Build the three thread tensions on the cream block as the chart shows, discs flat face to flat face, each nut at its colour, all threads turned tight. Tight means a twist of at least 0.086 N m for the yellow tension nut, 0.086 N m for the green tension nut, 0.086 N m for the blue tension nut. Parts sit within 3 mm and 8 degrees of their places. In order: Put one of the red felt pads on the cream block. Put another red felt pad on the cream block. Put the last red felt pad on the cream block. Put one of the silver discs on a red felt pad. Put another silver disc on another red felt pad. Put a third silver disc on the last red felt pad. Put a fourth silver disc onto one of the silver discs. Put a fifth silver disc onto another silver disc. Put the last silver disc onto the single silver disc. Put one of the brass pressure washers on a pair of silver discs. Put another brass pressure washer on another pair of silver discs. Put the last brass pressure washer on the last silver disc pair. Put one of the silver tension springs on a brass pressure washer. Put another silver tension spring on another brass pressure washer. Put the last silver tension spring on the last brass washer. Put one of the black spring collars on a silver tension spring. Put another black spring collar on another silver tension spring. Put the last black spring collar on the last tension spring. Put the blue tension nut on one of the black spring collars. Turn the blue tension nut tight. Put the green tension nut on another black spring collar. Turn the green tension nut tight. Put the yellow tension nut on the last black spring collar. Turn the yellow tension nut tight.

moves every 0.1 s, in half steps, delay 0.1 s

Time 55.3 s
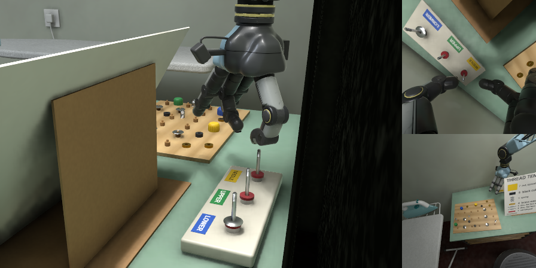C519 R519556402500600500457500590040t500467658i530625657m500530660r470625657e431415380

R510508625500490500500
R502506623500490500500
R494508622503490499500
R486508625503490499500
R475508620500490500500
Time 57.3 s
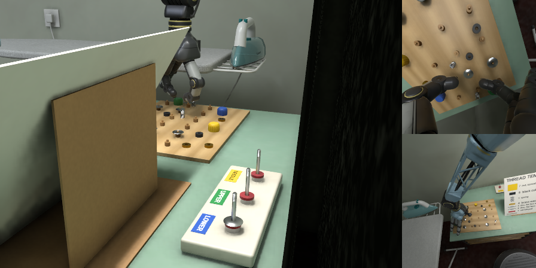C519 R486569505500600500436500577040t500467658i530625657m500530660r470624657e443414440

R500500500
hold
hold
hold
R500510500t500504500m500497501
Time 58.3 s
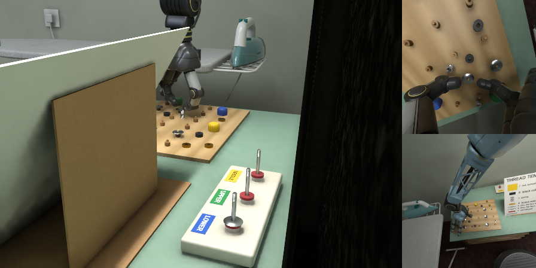C519 R487575505500600500436500577029t500473658i530625657m500525660r470624657e446417441

Rm500495500
Rt500504500m500495500
R500500500m500495500
Rt500504500m500495500
Rt500500499m500499500
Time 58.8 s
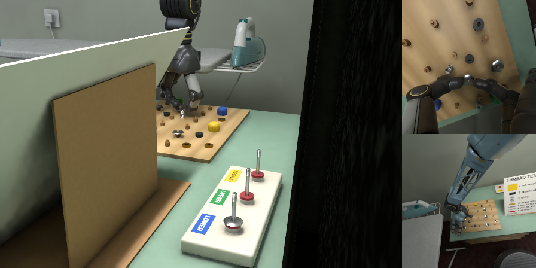C519 R487576505500600500436500577018t500476659i530625657m500518660r470624657e446418442

Rt500501498i500499501m500497498r500498502
Ri500495504m500496497r500493506
Rt500503499i500493506m500496498
R498496499i500493506r500493506
R498492499i500492506r500493505
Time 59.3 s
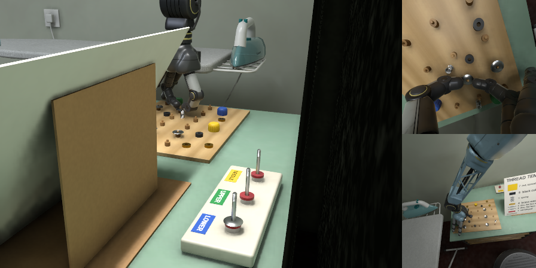C519 R487576505500600500436500577016t500477658i530619662m500516659r470618662e446418442

R500482500i500495504r500495504
R500472500
R500468500i500498502r500497502
R500470500i500499500r500500499
R500482500
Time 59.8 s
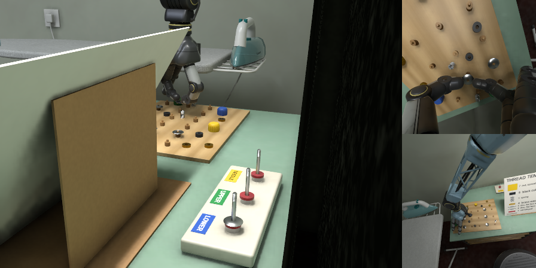C519 R487570505500600500436500577016t500477658i530613667m500517660r470611668e444415441

Ri500502498r500497501
Rr500493504
hold
R501498498
R503486493
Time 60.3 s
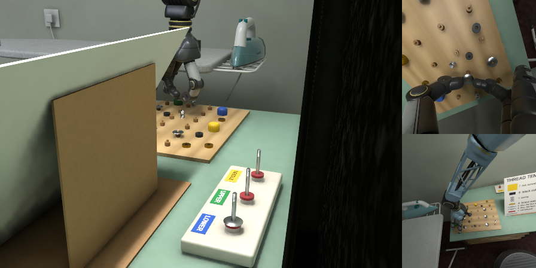C519 R487568505500600500436500577016t500477658i530608670m500517660r470606670e443413440

R509474484
R521468463
R535472441500502500500
R551480415500504500500
R559488402499506502500
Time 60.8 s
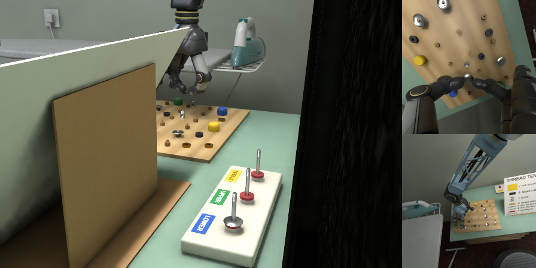C519 R493562496500600500436500577016t500477658i530608670m500517660r470606670e441410433

R563492393499508502500
R566494392500510500500
R561494389500510500500
R557494387500510500500
R552494383498510499500e497514433
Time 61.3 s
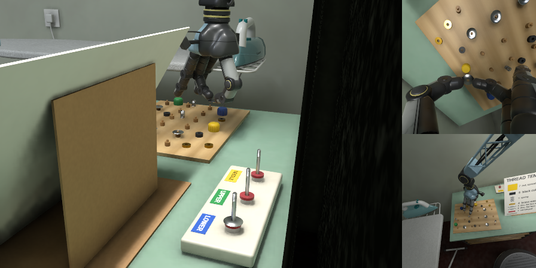C519 R509560468499600500443499582016t500477658i530608670m500517660r470605670e442413416

R545494380498512499500
R537494378500512500500
R528494379500512500500
R518494377498512499500
R513492374499512497500
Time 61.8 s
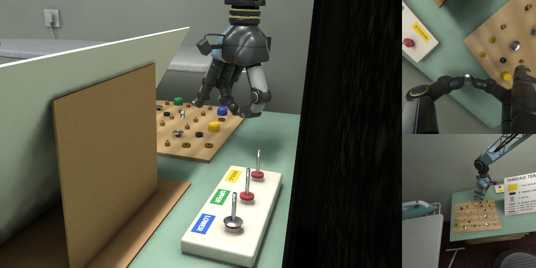C519 R520558436499600500451499587016t500477658i530608670m500517660r470605670e440416398

R504492375499510497500
R495494373500510500500
R489494377500510500500
R487496378500508500500
R486496389498508499500
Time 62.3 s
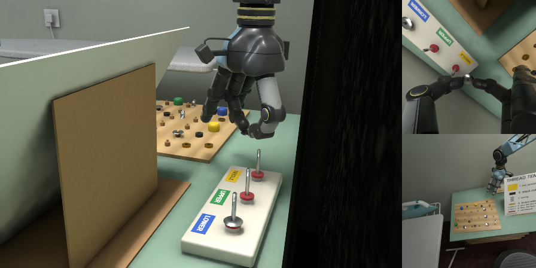C519 R520557403500600500460500592016t500477658i530608670m500517660r470605670e432415383

R490498401
R492502420499504502500
R492506435499504502500m500495498e486514463
R495512458e492514474
R497514477e499510488
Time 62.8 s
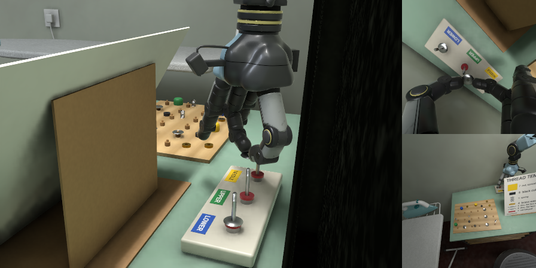C519 R518557382499600500464500593016t500477658i530608670m500517660r470605670e427417371

R499512493e503506499
Re502500501
hold
hold
hold
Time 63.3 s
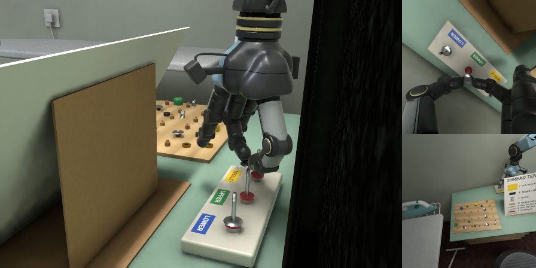C519 R517559379500600500464500593016t500477658i530608670m500516660r470605670e427418369

R500502500
R499504502
R499506502
R500506500
hold
R500504500
